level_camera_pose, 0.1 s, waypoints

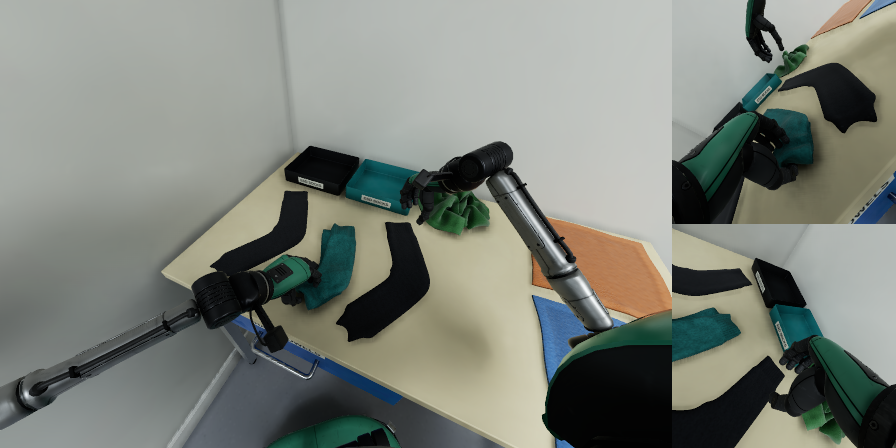R 201 400 446, 0 100 -1, -34 1 94, 45, tips 15 17 124, 21 77 125, 5 77 125, -12 78 121, -27 79 109. L -56 493 279, 16 96 21, -64 27 -72, 35, tips 15 -21 124, 21 -72 125, 4 -72 125, -13 -73 122, -28 -74 109. Base. Head -15 40. Camera 1331, 2 71 71, 100 -2 0
R550600361500600499466501594045t500500500i500500500m500500500r500500500l500500500 L486623320516596521436527428035t500500500i500500500m500500500r500500500l500500500 B500500500 E500500

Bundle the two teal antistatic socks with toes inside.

R550600361500600499467501594045m500500499 L486623320516596521436526428036t500502500i500497500m500497500r500497500l500497500
